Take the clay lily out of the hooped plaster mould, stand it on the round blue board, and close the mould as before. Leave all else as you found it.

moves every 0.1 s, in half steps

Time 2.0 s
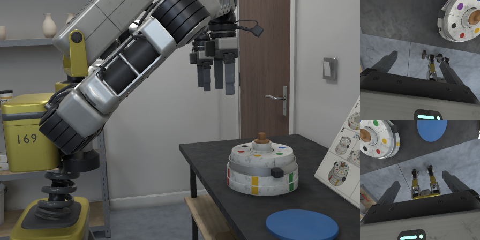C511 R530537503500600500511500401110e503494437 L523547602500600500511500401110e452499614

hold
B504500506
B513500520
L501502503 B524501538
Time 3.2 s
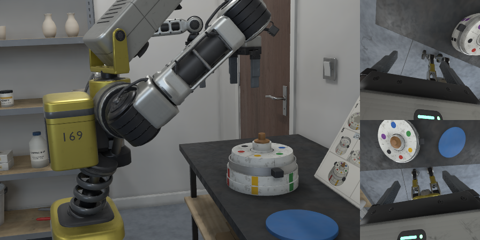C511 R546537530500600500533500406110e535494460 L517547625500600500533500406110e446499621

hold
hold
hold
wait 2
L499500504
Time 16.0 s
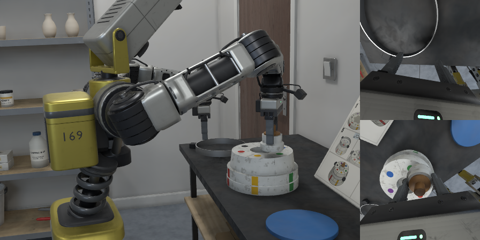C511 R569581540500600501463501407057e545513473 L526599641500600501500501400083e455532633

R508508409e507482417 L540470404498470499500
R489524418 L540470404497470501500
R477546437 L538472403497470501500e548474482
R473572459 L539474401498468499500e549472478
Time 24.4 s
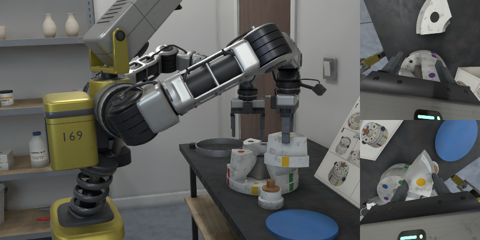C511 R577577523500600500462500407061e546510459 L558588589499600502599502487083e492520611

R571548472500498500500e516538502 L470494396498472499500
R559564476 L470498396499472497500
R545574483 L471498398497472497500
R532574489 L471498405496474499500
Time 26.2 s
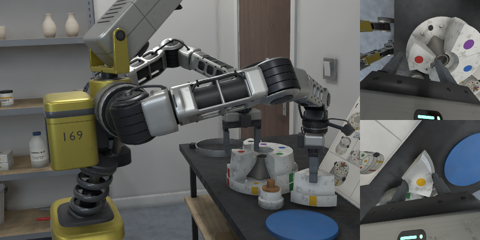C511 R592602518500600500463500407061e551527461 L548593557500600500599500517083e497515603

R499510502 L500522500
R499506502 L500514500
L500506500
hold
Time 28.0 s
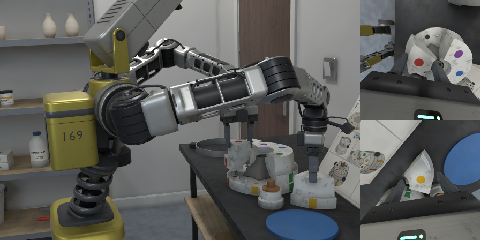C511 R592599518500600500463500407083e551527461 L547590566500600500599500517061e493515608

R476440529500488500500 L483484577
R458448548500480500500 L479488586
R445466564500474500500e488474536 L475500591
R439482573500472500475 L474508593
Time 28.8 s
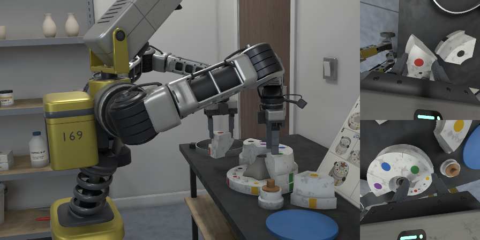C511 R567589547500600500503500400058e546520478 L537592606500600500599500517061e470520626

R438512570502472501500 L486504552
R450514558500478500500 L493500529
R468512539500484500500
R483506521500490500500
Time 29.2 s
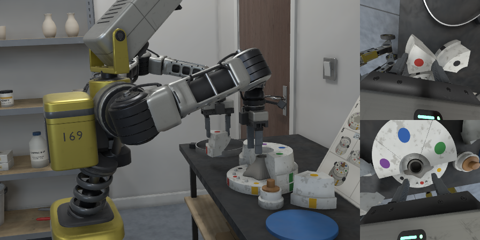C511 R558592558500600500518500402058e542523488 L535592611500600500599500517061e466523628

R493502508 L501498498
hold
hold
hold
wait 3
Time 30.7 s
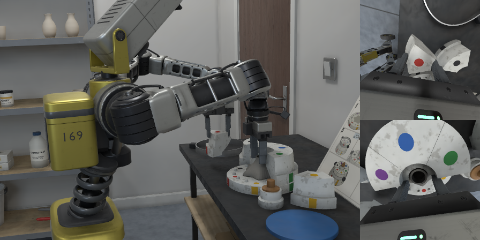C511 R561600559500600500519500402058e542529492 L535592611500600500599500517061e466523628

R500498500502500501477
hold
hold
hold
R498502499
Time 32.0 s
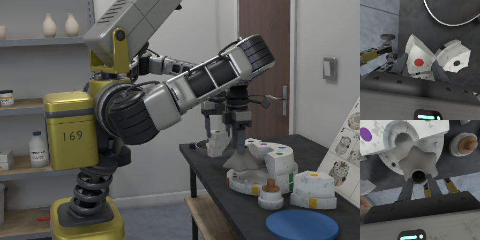C511 R544589549500600500516500401037e543514479 L535592611500600500599500517061e466523628

R480474402499518502500e505456412 L504496484
R493480398500520500500 L509496467
R515490401500520500500 L514494441
R540498404497522501500 L521494420
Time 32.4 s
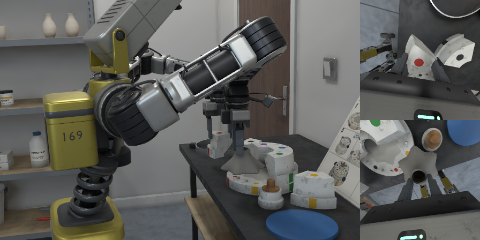C511 R543585528500600501502501400037e544507459 L537592604500600500599500517061e470522626

R554500407497524501500 L527494410
R555500408499522502500e493504414 L526494407e555482464
R555500410500522500500e487504418 L524492406e557480458
R552506411500522500500e488512422 L524492406e556486455
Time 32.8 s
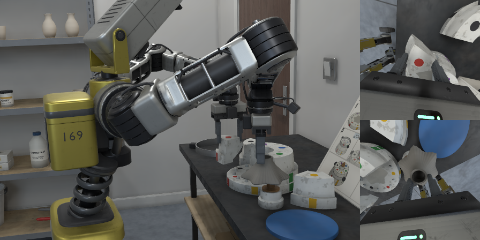C511 R555585507500600500484500401037e543508439 L543591583500600500599500517061e482519618

R553520413498522499500e488520431 L522496410e554490455
R550534416498520499500e493538435 L519500417e548494454
R544548427500518500500e497552443 L514502437
R537558437500516500500e499556452 L507500460
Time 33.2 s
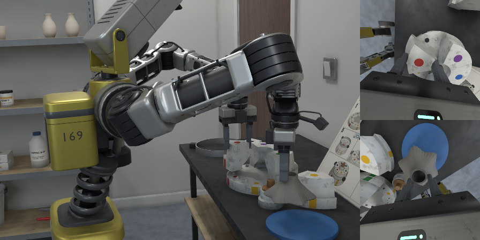C511 R566592489499600501469500405037e541517424 L547591565500600500599500517061e493518609

R526550456498512499500e502548468 L503498482
R514534475
R506516490501502498500
R503504497501502498500
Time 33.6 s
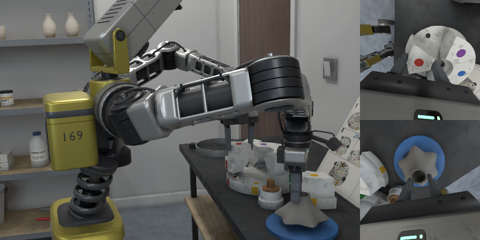C511 R570601482500600500464500407037e541524419 L547591563500600500599500517061e494517608

R500498500
hold
hold
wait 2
R500502500 L503500488
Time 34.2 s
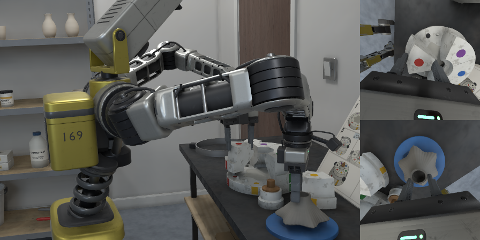C511 R570601482500600500463500407037e541524419 L547591563500600500599500517061e494517608

R498506499 L503502475
R498510499 L505502472
R498512499500502500500 L504502478
R500512500 L501506487
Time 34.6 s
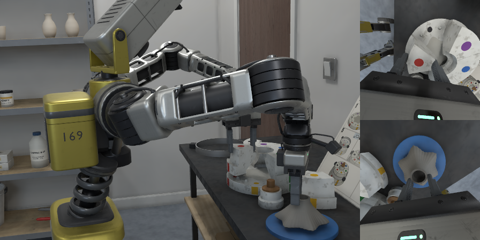C511 R569603482500600500463500407037e542525420 L548592558500600500599500517061e497518605

R500510500 L500510494
R500508500 L499512497
R500506500 L500514500
R500504500 L500512500
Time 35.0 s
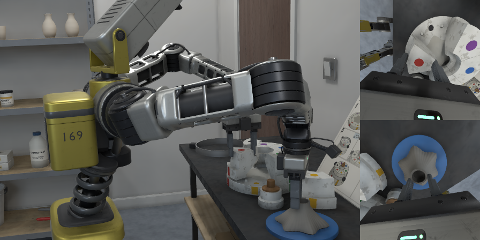C511 R569605482500600500462500407037e542525420 L548595557500600500599500517061e498519604

R500506500500500500521 L500510500500500500522
hold
hold
hold
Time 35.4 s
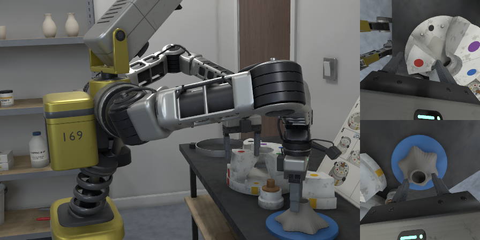C511 R570606482500600500462500407058e542526420 L549597557500600500599500517083e498520604

R498496499 L498496499
R498482499 L500478500
R503468503 L502460505
R515462523 L510460536500508500500
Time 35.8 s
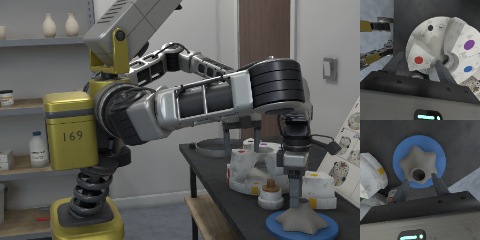C511 R570602482500600500462500407058e542524420 L549592557500600500599500517083e497518604

R529466546 L520472570500518500500e477498525
R542476568 L526488592500524500500e476506529
R549484579500500500525 L528496599500528500500e478512528
R550490580 L528502603502528501500
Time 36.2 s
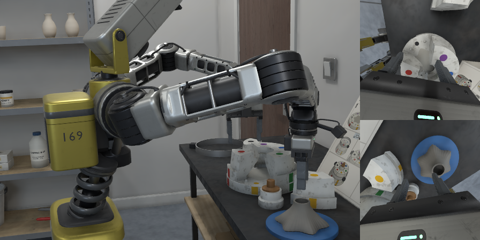C511 R578596496500600500462500407076e547522434 L554588576500600500600500499083e492519611

R550494580500498500500 L530508604502528501500
R549496577 L528512603500528500500
R547498572 L529518602500528500500
R535500554 L528522599502526501500
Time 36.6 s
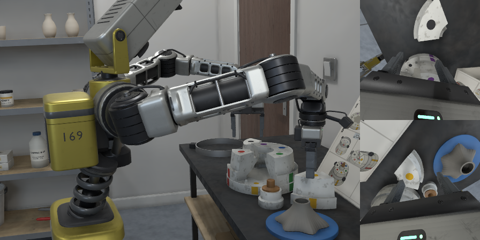C511 R589595513499600500463500407083e551526454 L560591599500600499598500478083e490526614

R521500534 L526524592502526501500
R511500515 L521520568501520498500
L513514544501512498500
L507506520
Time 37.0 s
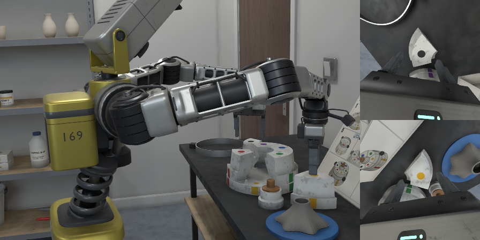C511 R592595518500600500463500407083e552527459 L565595615500600499593500464083e493532614

L502502505502502501500
hold
hold
hold
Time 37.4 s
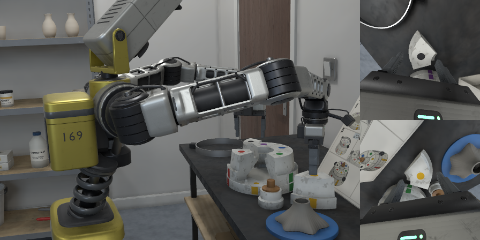C511 R592595518500600500463500407083e552527459 L565595616500600500593500463083e493532613

L504512500500502500500e502498494
L507526498
L507530498500502500500
L504530500
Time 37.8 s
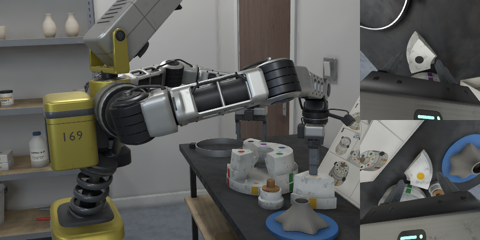C511 R592595518500600500463500407083e552527459 L566601616500600500592501462083e495534612

L501522498
L500514500
L500508500
hold
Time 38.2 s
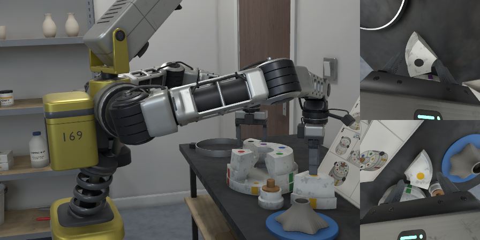C511 R592595518500600500463500407083e552527459 L566604615500600500592500462083e495535612

hold
L500500500500500500465
hold
hold
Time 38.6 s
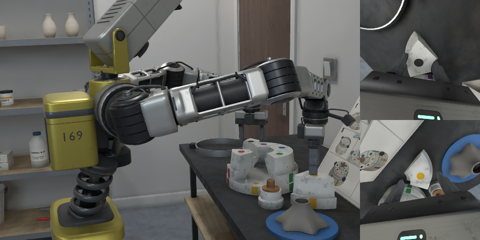C511 R592595518500600500463500407083e552527459 L566604615500600500592500462061e495536612

hold
L500498500
L500486500
L496472499
L482462485501508498500
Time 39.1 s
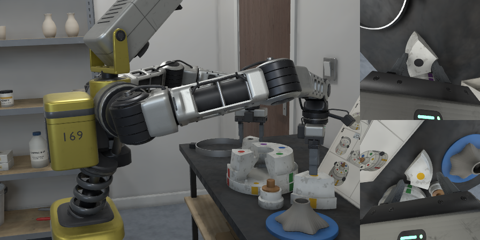C511 R592595518500600500463500407083e552527459 L565600615500600500592500461061e495534612

L463460468501516498500
L445466455500520500500
L434476444497524501500e448472533
R500500500 L432482437499528502500e451470526
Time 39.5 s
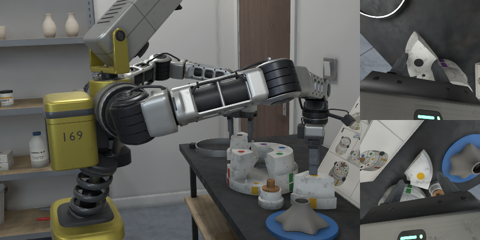C511 R592595518500600500463500407083e552527459 L553594604500600500584500446061e485528620

L436482432499528502500
L451482423499526502500
L470484417500526500500
R500500500 L500486416500522500500
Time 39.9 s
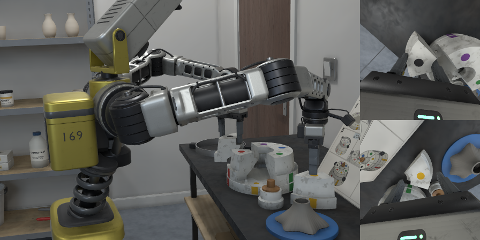C511 R592595518500600500463500407083e552527459 L544591587501600501572500430061e480524621

L524492423499514502500e546488464
L528498444499506502500e541492467
L521500468500502500500e526498478
L510500485e513500490
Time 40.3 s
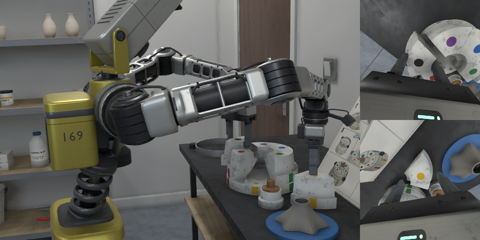C511 R592595518500600500463500407083e552527459 L549591577500600500568500427061e489523615

hold
hold
hold
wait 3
R500506500 L510498491500502500500
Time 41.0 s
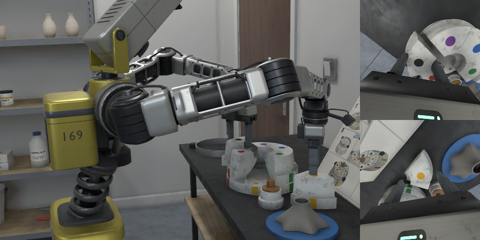C511 R592595518500600500463500407083e552527459 L549591576500600500568500427061e489523614

R501512498 L520500482
R501518498 L521502478
R501522498 L515502482
R500522500 L508504490
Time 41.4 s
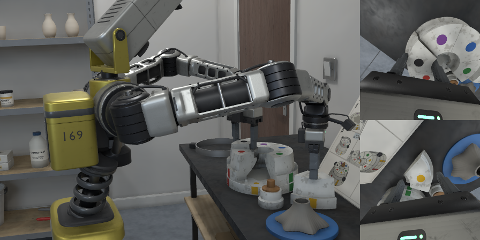C511 R592599518500600500463500407083e552529459 L553592572500600500568500426061e494524611

R500518500 L504508495
R500516500 L501510498
R498514499 L500512500
R498510499 L500512500
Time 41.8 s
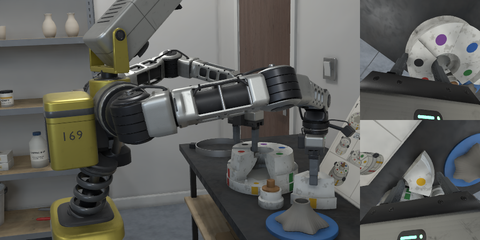C511 R592603518500600500463500407083e552531460 L554595572500600500568500426061e495525610

R500504500 L499508502
R500502500
hold
R500500500500500500465 L500504500500500500522
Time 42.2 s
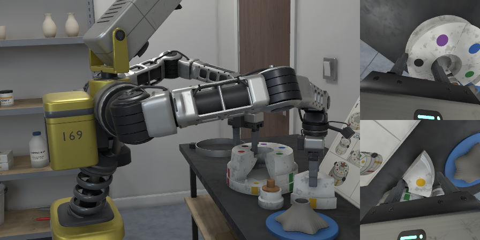C511 R592603518500600500463500407083e552531460 L554596572500600500568500426062e495526610

hold
hold
hold
R500498500 L500496500
R500486500 L500478500
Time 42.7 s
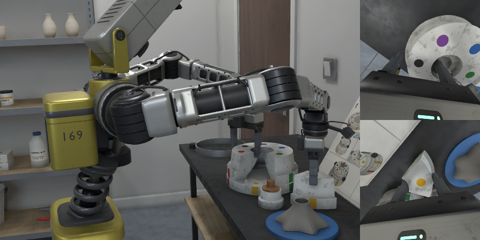C511 R592603518500600500463500407061e552531460 L554596572500600500568500426083e495526610

R500470500e496480499 L498458506501502498500
R493444502e493464495 L484458535501510498500e470478521
R481422503 L469472567500520500500e453486537
R467410507 L463486589499528502500e441498548
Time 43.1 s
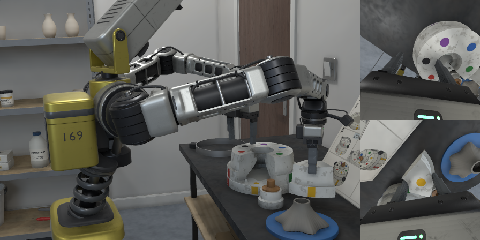C511 R590593518500600500463500407061e551525458 L551589580500600500562500421083e488522615

R454412508 L460498598499530502473
R434434511 L459506600500530500500
R416460517 L459510600500532500500
R409482529 L459514600502532501500
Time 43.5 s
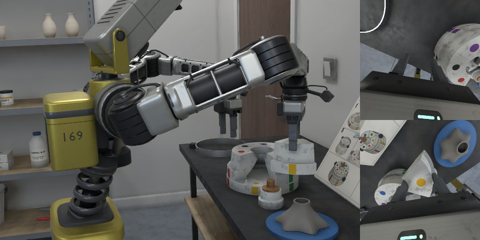C511 R576579520500600500463500407061e548515454 L542589602500600499541499409056e474526626

R409494542500502500500 L459518600502530501500e440514528
R411508551 L461524599502530501500
R423520554e493490545 L461526599500530500500
R452546546e499506547 L460530598500530500500
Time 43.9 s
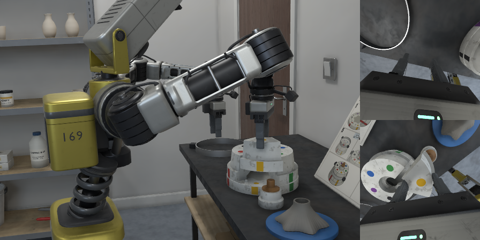C511 R557581531501600500462500407061e546512461 L533594624500600500519500402056e461530631

R482564536 L460528596502530501500
R500550532 L463528595502532501500
R510520530 L462530597500532500500
R508502518 L460530598500530500500
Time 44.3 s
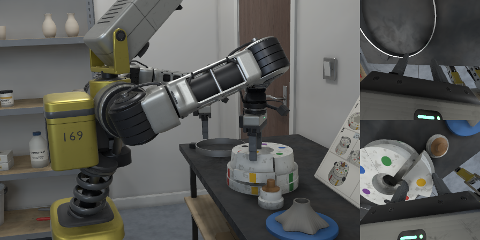C511 R556591538500600500462500407061e547517469 L524601646500600499495499400056e453535633

L460528596502530501500e489510502
R500498500 L461526594502530501500e496508500
L466524588503528499500e506514502
L471522568503522499500e508510501
